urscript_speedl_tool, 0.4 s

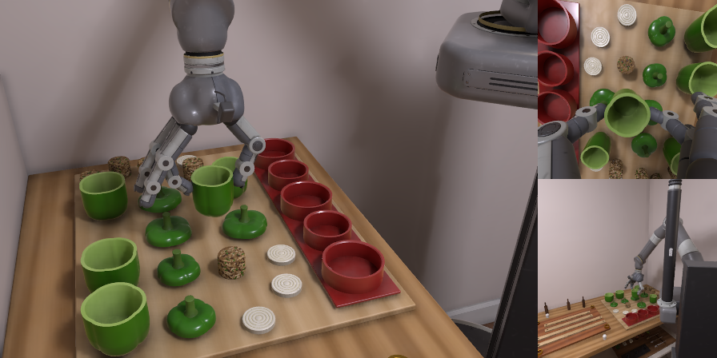R -94 434 745, 1 99 -14, -94 -4 -35, 62, tips 0 -44 170, 30 108 169, 0 41 170, -30 108 169. Base. Camera 569, 0 50 87, 100 1 0

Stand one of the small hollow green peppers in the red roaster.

speedl(in_tool([0.070, -0.212, 0.013, 0.00, 0.00, 0.00]), a=5)
rq_move(176)
set_thumb([0.000, 0.000, 0.000])
set_index([0.000, 0.000, 0.000])
set_middle([0.000, 0.000, 0.000])
set_ring([0.000, 0.000, 0.000])
set_base([0.000, 0.000, 0.000])
